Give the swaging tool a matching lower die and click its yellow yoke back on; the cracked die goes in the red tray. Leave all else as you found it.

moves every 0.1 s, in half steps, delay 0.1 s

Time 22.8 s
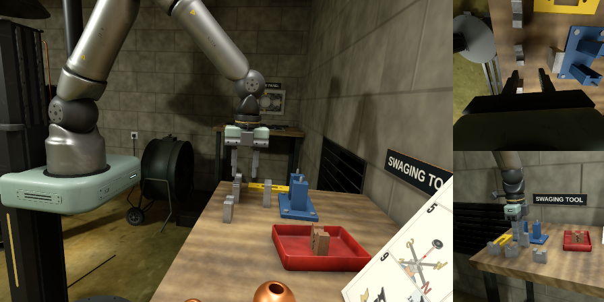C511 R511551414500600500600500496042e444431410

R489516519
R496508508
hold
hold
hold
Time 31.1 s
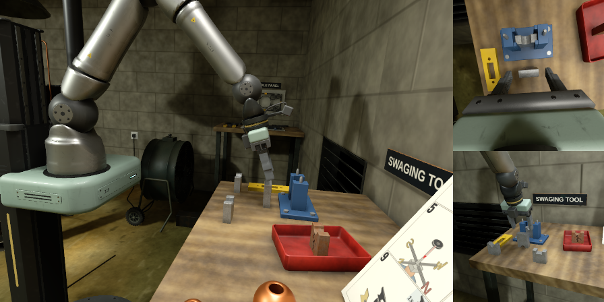C511 R532548412532594495484500401071e446432423

R500520500
R498534501
R498544501
R500538500
R500526500
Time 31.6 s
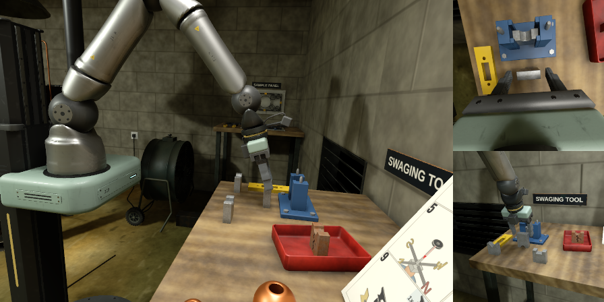C511 R532557412532594495484500401071e451435423

hold
R500504500
hold
hold
R500498500500500500460
R500498500500500500460
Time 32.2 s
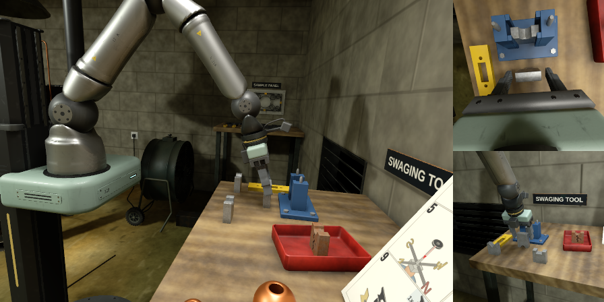C511 R531558412532594495484500401070e452436422

R500500500500500500460
R500500500500500500490
R500498500500500500490
R500486500500500500490
R503468500
R507436499
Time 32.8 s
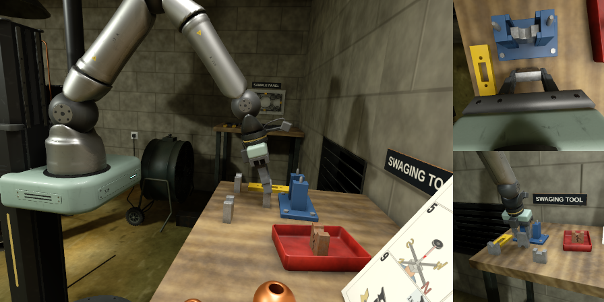C511 R531557412532595495484500401050e451435423

R516410497
R533400494
R552408491e491494508
R568428489e518510506
R574450489e536522500
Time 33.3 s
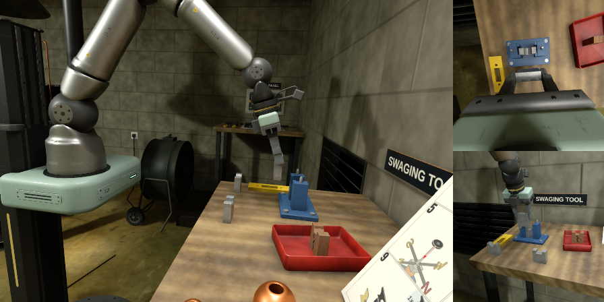C511 R540534410532595495484500401050e446432424

R558482489e535522495
R532504495
R512508498
hold
R500498500
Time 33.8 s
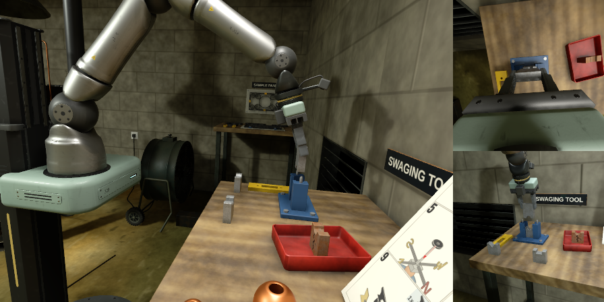C511 R551532409532595495484500401050e452435423

hold
hold
R500506500
R500518500
R499526498
R497526500
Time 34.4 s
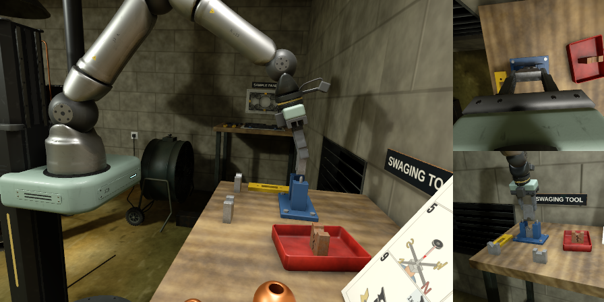C511 R551535409532595495484500401050e454437423

R498526501
R498528501
R500524500
R500518500
R500508500
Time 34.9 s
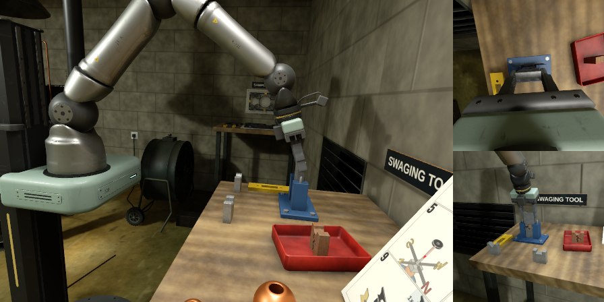C511 R551542409532595495484500401050e457439423

hold
hold
R500504500500500500517
hold
hold
hold
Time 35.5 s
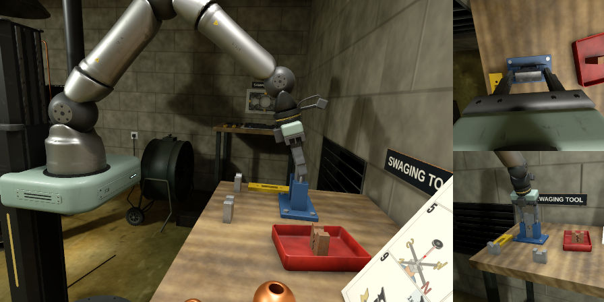C511 R551543408532594495484500401067e457439423

R497492500
R500480500
R498460504
R496438511500500503500
R485446533500500510500
